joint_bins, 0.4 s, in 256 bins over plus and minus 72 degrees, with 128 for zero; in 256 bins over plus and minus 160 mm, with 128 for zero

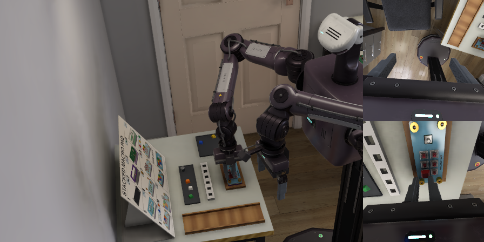R joints 80 66 -109 119 -58 -13 61, 363 -220 53, 4 17 -99, -98 22 0, 17. L joints 161 35 -130 112 -80 52 151, 402 193 442, 0 0 -100, 0 -100 0, 110. Torso joints 774. Base. Camera 877 1077 1532, -20 -74 -65, -94 33 -9

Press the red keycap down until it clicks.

127 127 128 125 129 128 126 40 128 128 128 128 128 128 128 255 128 128 128 128
